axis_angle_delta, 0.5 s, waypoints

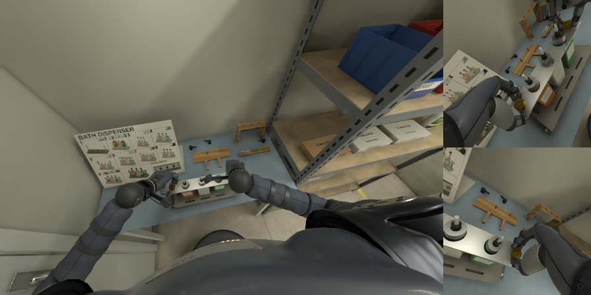R 386 -118 138, 0 1 -100, 98 -22 0, 17, tips 12 31 124, 24 61 125, 7 66 126, -10 42 56, -22 42 51. L 395 144 137, 0 -1 -100, -85 52 -1, 35, tips 15 -21 124, 24 -72 125, 7 -71 125, -10 -41 66, -21 -39 60. Base. Camera 121 -15 765, 56 -14 -82, -23 -97 0

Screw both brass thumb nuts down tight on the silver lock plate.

right position: 0.0 -0.2 0.0; rotation: -0.03 0.00 -1.00 13.8; gripper: 0.2; thumb: 0.9 3.0 -1.3; index: -0.2 -1.3 -0.5; middle: -0.2 -1.9 -0.9; ring: 0.0 0.1 0.0; little: 0.1 -0.1 0.0
left position: 0.0 -0.1 0.0; gripper: 3.5; thumb: -0.1 -0.1 0.0; index: 0.0 0.0 0.0; middle: 0.0 0.0 0.0; ring: 0.0 0.0 0.0; little: 0.0 0.0 0.0
base: 0.0 0.0 0.0
